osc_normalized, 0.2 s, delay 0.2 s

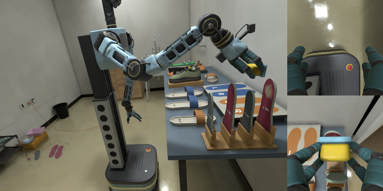R 664 -465 1117, 66 1 -75, 0 -100 -1, 50, tips 18 -32 130, 19 34 131, -19 34 131, -19 -32 131. L 15 274 497, 16 24 -96, 99 -7 14, 112, tips 19 66 131, 19 -66 131, -19 -66 131, -19 66 131. Base. Camera 364 -1043 1281, -15 92 -37, 98 11 -14

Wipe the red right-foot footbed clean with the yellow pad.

[0.040, -0.002, -0.168, 0.000, 0.000, 0.000, 0.36, 0.000, 0.000, 0.000, 0.000, 0.003, 0.006, 0.000, 0.000, 0.000, 0.000, 0.000, 0.000, 0.000, 0.000, 0.000, 0.000, 0.000, 0.000, -1.00, 0.000, 0.000, 0.000, 0.000, 0.000, 0.000, 0.000, 0.000, 0.000, 0.000, 0.000, 0.000, 0.000, 0.000, 0.000]
